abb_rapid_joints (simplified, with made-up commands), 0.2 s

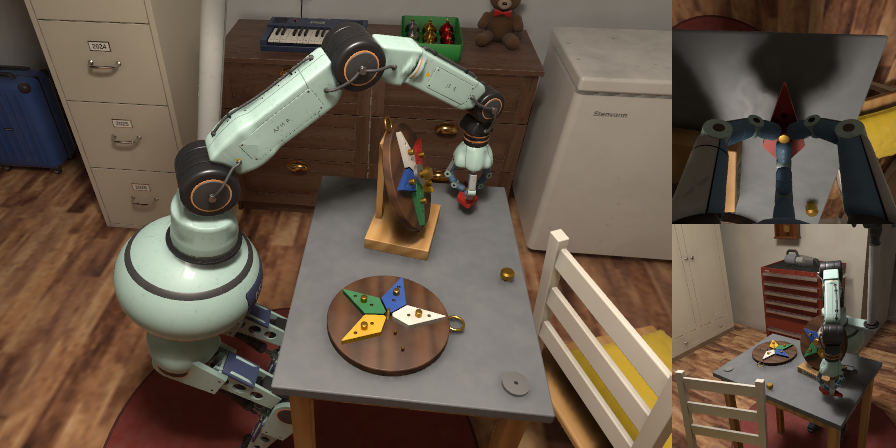R joints -23 38 73 -6 58 57, 540 235 42, 2 0 -100, 85 -52 2, 9, tips 0 -12 131, 11 6 131, -11 6 131. Torso joints 162. Base. Camera 289 -855 828, -6 77 -64, 100 7 0
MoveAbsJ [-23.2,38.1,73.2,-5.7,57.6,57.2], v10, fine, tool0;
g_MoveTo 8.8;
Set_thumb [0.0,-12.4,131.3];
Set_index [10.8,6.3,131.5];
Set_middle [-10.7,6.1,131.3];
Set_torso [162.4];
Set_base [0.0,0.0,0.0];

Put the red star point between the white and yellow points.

MoveAbsJ [-20.5,32.4,79.3,-6.1,53.3,63.9], v300, fine, tool0;
g_MoveTo 0.0;
Set_thumb [0.0,-7.1,128.1];
Set_index [3.8,2.2,126.4];
Set_middle [-3.1,1.5,126.1];
